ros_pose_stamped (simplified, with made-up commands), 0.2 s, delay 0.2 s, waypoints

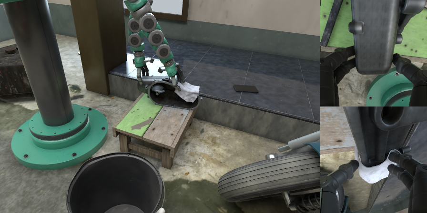R 653 249 348, 40 26 -88, -3 96 26, 50, tips 0 -34 146, 12 33 146, -12 33 147. L 427 271 325, 18 -6 -98, 3 -100 6, 54, tips 0 39 145, 12 -33 146, -12 -32 147. Camera 826 -808 903, -22 80 -55, 96 28 3
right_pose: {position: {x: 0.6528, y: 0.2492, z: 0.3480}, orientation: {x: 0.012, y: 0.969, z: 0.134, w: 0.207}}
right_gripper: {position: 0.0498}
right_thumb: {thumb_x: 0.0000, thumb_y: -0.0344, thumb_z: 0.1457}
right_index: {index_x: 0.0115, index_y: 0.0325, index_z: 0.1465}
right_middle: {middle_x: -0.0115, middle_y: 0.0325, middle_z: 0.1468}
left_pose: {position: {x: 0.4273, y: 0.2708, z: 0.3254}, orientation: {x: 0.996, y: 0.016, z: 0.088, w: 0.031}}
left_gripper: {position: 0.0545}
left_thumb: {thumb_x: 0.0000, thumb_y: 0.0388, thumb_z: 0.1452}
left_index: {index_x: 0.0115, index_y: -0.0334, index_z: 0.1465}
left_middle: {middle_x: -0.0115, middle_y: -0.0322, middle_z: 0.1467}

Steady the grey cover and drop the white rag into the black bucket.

right_pose: {position: {x: 0.6546, y: 0.2500, z: 0.3470}, orientation: {x: 0.003, y: 0.969, z: 0.136, w: 0.205}}
right_gripper: {position: 0.0399}
right_thumb: {thumb_x: 0.0000, thumb_y: -0.0294, thumb_z: 0.1457}
right_index: {index_x: 0.0115, index_y: 0.0273, index_z: 0.1464}
right_middle: {middle_x: -0.0115, middle_y: 0.0275, middle_z: 0.1468}
left_pose: {position: {x: 0.4278, y: 0.2709, z: 0.3253}, orientation: {x: 0.996, y: 0.019, z: 0.083, w: 0.030}}
left_gripper: {position: 0.0400}
left_thumb: {thumb_x: 0.0000, thumb_y: 0.0172, thumb_z: 0.1403}
left_index: {index_x: 0.0115, index_y: -0.0165, index_z: 0.1426}
left_middle: {middle_x: -0.0115, middle_y: -0.0154, middle_z: 0.1428}
